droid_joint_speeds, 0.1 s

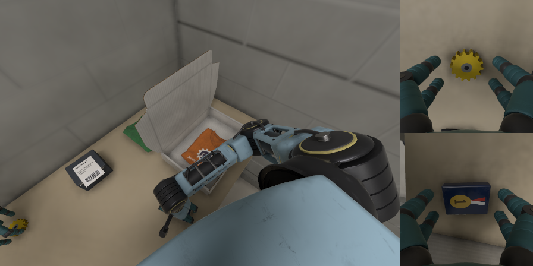R joints 39 29 -91 122 39 -92 57, 238 -36 39, 0 0 -100, 82 58 0, 87, tips 19 -52 132, 19 51 131, -19 51 132, -19 -51 132. L joints 73 49 -106 44 -76 61 11, 527 481 40, 0 0 -100, 96 30 0, 69, tips 18 43 131, 19 -43 131, -19 -43 131, -19 43 131. Torso joints 781. Base. Head -34 54. Camera 114 -39 671, 48 -33 -81, -56 -83 0

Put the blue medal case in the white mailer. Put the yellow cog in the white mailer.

[-0.01, 0.00, -0.07, -0.10, -0.05, 0.12, -0.01, 0.25, 0.003, 0.037, 0.008, 0.000, -0.056, 0.016, 0.000, -0.066, 0.009, 0.000, 0.063, 0.009, -0.11, -0.10, 0.03, -0.19, 0.06, -0.05, -0.11, 0.44, 0.000, -0.037, 0.000, 0.000, 0.068, 0.000, 0.000, 0.069, 0.000, 0.000, -0.069, 0.000, 0.000, 0.000, 0.000, 0.00, 0.00, 0.00]
